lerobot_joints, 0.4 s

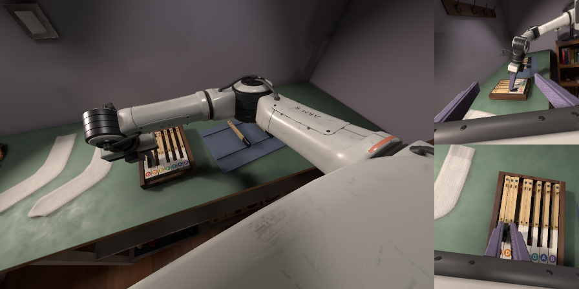R joints 82 2 -90 85 -123 89 89, 523 53 72, 42 -4 -91, -9 -100 0, 16. L joints 5 51 26 92 -49 92 -72, 420 336 261, 30 -95 -12, -95 -28 -13, 128. Torso joints 333. Base. Head -27 50. Camera 139 -35 498, 57 -29 -77, -45 -89 0
{"right_j1.pos": 81.8, "right_j2.pos": 2.0, "right_j3.pos": -89.7, "right_j4.pos": 84.8, "right_j5.pos": -123.2, "right_j6.pos": 88.6, "right_j7.pos": 88.8, "right_grip.pos": 12, "left_j1.pos": 4.7, "left_j2.pos": 51.4, "left_j3.pos": 26.4, "left_j4.pos": 91.9, "left_j5.pos": -49.4, "left_j6.pos": 92.0, "left_j7.pos": -71.6, "left_grip.pos": 100, "t1.pos": 333.2, "forward.pos": 0.0, "left.pos": 0.0, "turn_left.pos": 0.0, "pan.pos": -27.0, "tilt.pos": 50.0}

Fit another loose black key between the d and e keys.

{"right_j1.pos": 84.1, "right_j2.pos": 13.7, "right_j3.pos": -87.2, "right_j4.pos": 98.5, "right_j5.pos": -120.6, "right_j6.pos": 91.7, "right_j7.pos": 88.5, "right_grip.pos": 16, "left_j1.pos": 4.7, "left_j2.pos": 51.4, "left_j3.pos": 26.5, "left_j4.pos": 91.9, "left_j5.pos": -49.4, "left_j6.pos": 92.0, "left_j7.pos": -71.6, "left_grip.pos": 100, "t1.pos": 333.2, "forward.pos": 0.0, "left.pos": 0.0, "turn_left.pos": 0.0, "pan.pos": -26.9, "tilt.pos": 50.0}
